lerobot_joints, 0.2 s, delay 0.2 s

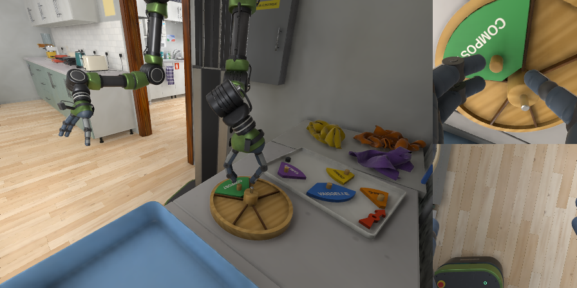R joints 15 4 92 44 -86 62, 571 -261 64, 45 -2 -89, 6 -100 5, 126, tips 0 -75 146, 12 74 147, -12 74 147. L joints 19 7 93 -40 -93 -94, 479 433 71, 7 2 -100, -32 95 -1, 37, tips 0 28 145, 12 -26 146, -12 -26 146. Torso joints 752. Base. Camera 949 590 417, -79 -42 -44, -49 87 3
{"right_j1.pos": 15.4, "right_j2.pos": 3.6, "right_j3.pos": 91.8, "right_j4.pos": 43.7, "right_j5.pos": -86.3, "right_j6.pos": 61.7, "right_grip.pos": 100, "right_thumb_x.pos": 0.0, "right_thumb_y.pos": -74.8, "right_thumb_z.pos": 145.6, "right_index_x.pos": 11.5, "right_index_y.pos": 73.6, "right_index_z.pos": 146.7, "right_middle_x.pos": -11.5, "right_middle_y.pos": 73.6, "right_middle_z.pos": 146.7, "left_j1.pos": 19.3, "left_j2.pos": 6.9, "left_j3.pos": 92.6, "left_j4.pos": -39.6, "left_j5.pos": -93.2, "left_j6.pos": -93.8, "left_grip.pos": 29, "left_thumb_x.pos": 0.0, "left_thumb_y.pos": 27.5, "left_thumb_z.pos": 145.0, "left_index_x.pos": 11.5, "left_index_y.pos": -26.4, "left_index_z.pos": 146.2, "left_middle_x.pos": -11.5, "left_middle_y.pos": -26.1, "left_middle_z.pos": 145.9, "t1.pos": 751.9, "forward.pos": 0.0, "left.pos": 0.0, "turn_left.pos": 0.0}

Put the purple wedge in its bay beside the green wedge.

{"right_j1.pos": 15.3, "right_j2.pos": 3.7, "right_j3.pos": 91.7, "right_j4.pos": 43.7, "right_j5.pos": -86.3, "right_j6.pos": 61.7, "right_grip.pos": 100, "right_thumb_x.pos": 0.0, "right_thumb_y.pos": -74.8, "right_thumb_z.pos": 145.6, "right_index_x.pos": 11.5, "right_index_y.pos": 73.6, "right_index_z.pos": 146.8, "right_middle_x.pos": -11.5, "right_middle_y.pos": 73.6, "right_middle_z.pos": 146.8, "left_j1.pos": 19.5, "left_j2.pos": -7.1, "left_j3.pos": 104.7, "left_j4.pos": -46.9, "left_j5.pos": -75.2, "left_j6.pos": -81.7, "left_grip.pos": 31, "left_thumb_x.pos": 0.0, "left_thumb_y.pos": 28.7, "left_thumb_z.pos": 145.0, "left_index_x.pos": 11.5, "left_index_y.pos": -27.0, "left_index_z.pos": 146.1, "left_middle_x.pos": -11.5, "left_middle_y.pos": -27.5, "left_middle_z.pos": 146.9, "t1.pos": 752.0, "forward.pos": 0.0, "left.pos": 0.0, "turn_left.pos": 0.0}
